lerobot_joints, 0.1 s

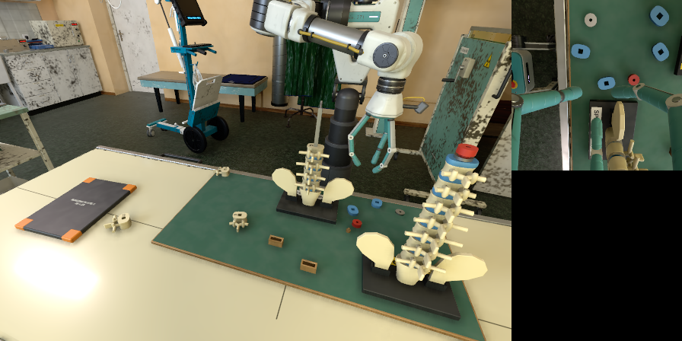R joints 94 11 -104 80 -86 78 -83, 511 89 899, 0 -1 -100, 89 -46 1, 44, tips 0 -28 200, 24 14 199, -25 14 199. Torso joints 370. Base. Camera 1201 1 1253, -80 -30 -52, -34 94 -1
{"j1.pos": 94.0, "j2.pos": 10.8, "j3.pos": -103.7, "j4.pos": 80.3, "j5.pos": -85.9, "j6.pos": 77.6, "j7.pos": -83.5, "grip.pos": 25, "thumb_x.pos": 0.0, "thumb_y.pos": -28.3, "thumb_z.pos": 199.7, "index_x.pos": 24.4, "index_y.pos": 14.1, "index_z.pos": 199.4, "middle_x.pos": -24.5, "middle_y.pos": 13.9, "middle_z.pos": 199.1, "t1.pos": 369.8, "forward.pos": 0.0, "left.pos": 0.0, "turn_left.pos": 0.0}

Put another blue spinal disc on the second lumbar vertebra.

{"j1.pos": 88.8, "j2.pos": 5.4, "j3.pos": -106.4, "j4.pos": 78.1, "j5.pos": -89.7, "j6.pos": 73.5, "j7.pos": -71.7, "grip.pos": 25, "thumb_x.pos": 0.0, "thumb_y.pos": -28.5, "thumb_z.pos": 199.7, "index_x.pos": 24.1, "index_y.pos": 14.5, "index_z.pos": 199.5, "middle_x.pos": -24.9, "middle_y.pos": 14.0, "middle_z.pos": 199.2, "t1.pos": 369.8, "forward.pos": 0.1, "left.pos": 0.1, "turn_left.pos": 0.0}
